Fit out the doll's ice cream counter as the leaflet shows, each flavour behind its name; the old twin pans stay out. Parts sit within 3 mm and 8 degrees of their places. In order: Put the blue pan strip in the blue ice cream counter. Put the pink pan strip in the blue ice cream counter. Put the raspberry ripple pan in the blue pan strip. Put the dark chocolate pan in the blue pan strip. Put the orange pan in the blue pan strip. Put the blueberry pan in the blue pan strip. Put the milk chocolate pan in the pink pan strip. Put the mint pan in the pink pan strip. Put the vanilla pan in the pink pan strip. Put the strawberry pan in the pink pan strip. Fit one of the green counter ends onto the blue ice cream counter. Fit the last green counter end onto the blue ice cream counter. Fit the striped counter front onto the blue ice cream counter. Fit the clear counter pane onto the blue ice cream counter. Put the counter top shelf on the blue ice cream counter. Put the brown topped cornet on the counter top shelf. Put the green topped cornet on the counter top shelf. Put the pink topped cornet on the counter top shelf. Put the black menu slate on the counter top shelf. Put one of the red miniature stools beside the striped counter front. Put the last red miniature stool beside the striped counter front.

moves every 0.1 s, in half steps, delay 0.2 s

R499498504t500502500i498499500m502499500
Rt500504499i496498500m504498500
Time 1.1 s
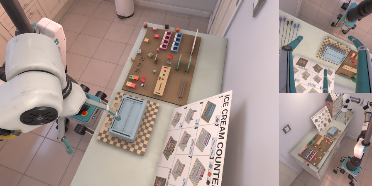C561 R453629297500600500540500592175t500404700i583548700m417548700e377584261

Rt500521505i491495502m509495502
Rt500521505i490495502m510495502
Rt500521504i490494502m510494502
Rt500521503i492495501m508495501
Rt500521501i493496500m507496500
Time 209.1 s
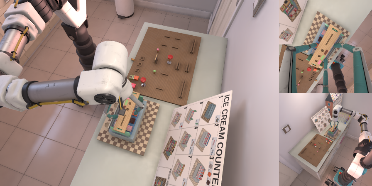C561 R479654318500600501405500532072t500457700i536522699m464522699e392600315

hold
R498488501
R498478501
R499460504
R499450504
R501450504
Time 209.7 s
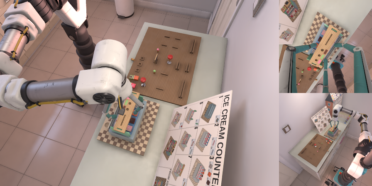C561 R478652318500600501405500532072t500457700i536522699m464522699e392599315

R500460502
hold
hold
hold
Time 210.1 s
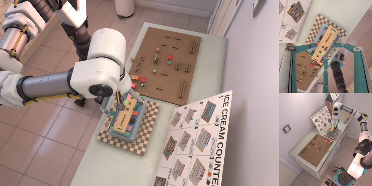C561 R479644318500600501405500532072t500457700i536522699m464522699e393597315

R499496504
hold
B499499500
B493493500
B482484500
B471474500
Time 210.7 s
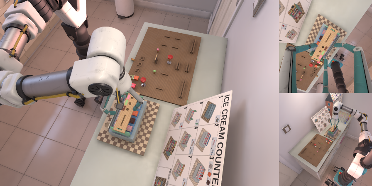C561 R478644318500600500405500532072t500457700i536522699m464522699e392597314

B464468500
B464467500
B470473500
B480483500
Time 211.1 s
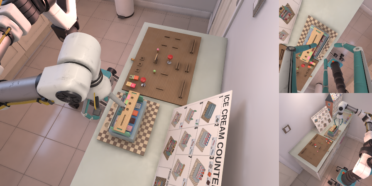C561 R459644311500600501405500532072t500457700i536522699m464522699e374597308

hold
hold
hold
hold
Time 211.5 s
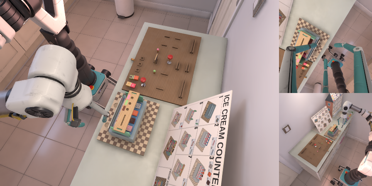C561 R452644308500600501405500533072t500457700i536522699m464522699e368597306

hold
hold
hold
hold
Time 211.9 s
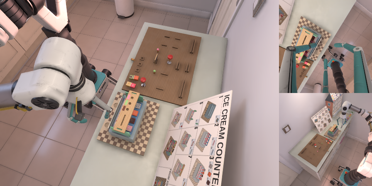C561 R454644310500600500405500532072t500457700i536522699m464522699e369597307

hold
hold
Rt500513500i489493500m511493500
Ri489493501m510493501
Rt500519497i489493501m510494501
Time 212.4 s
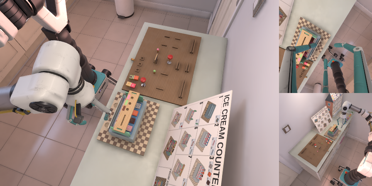C561 R453644309500600501405500532071t500458700i536521699m464521699e368597306

Rt500518496i489494500m510494500
Rt500517496i489494499m511494499
Rt500513497
Rt500512498
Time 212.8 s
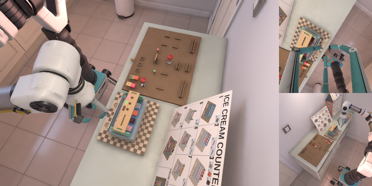C561 R453644309500600501405500532037t500479697i523513700m476514700e368597306

Rt500511498i499499500m501499500
Rt500511498
Rt500511497
Rt500511497
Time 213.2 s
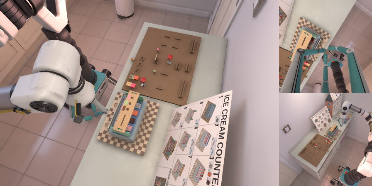C561 R453644309500600501405500532012t500498693i515509699m485509699e368597306

Rt500511497
Rt500509497
R499498504t500506498
R499500514498496500500
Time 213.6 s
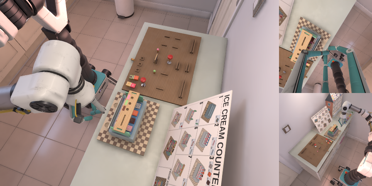C561 R453644309500600501405500532019t500513690i515509699m484509699e368597306

R500504527499490498500
R502512552496478493500
R505518573492468490500
R505522592488456489500
